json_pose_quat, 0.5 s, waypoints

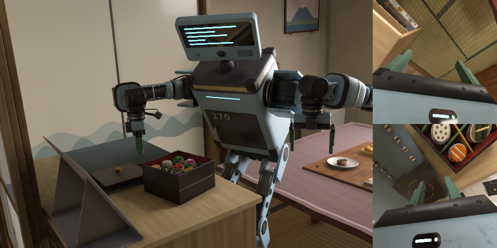R 551 -156 152, 0 0 -100, 65 76 0, 49. L 355 445 188, 0 0 -100, -25 97 0, 110. Base. Camera 1525 824 613, -77 -59 -26, -59 80 -6
{"right": {"position": [0.551, -0.156, 0.152], "rotation": [0.002, -0.348, -0.938, 0.000], "gripper": 0.049}, "left": {"position": [0.355, 0.445, 0.188], "rotation": [0.002, -0.125, 0.992, 0.001], "gripper": 0.110}, "base": [0.000, 0.000, 0.000]}

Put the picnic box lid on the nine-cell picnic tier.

{"right": {"position": [0.541, -0.264, 0.126], "rotation": [0.003, -0.537, -0.843, 0.005]}, "left": {"position": [0.355, 0.446, 0.188]}}
